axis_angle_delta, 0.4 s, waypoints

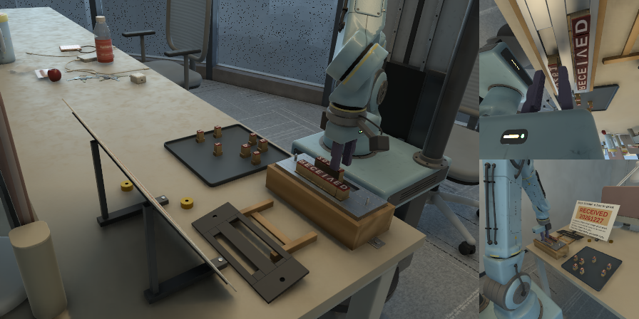R 384 210 850, -1 0 -100, 100 -1 -1, 23. Camera 931 608 1211, -54 -69 -49, -80 59 5

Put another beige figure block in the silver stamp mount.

position: 0.7 -7.7 2.4; rotation: -0.87 0.05 -0.50 0.8
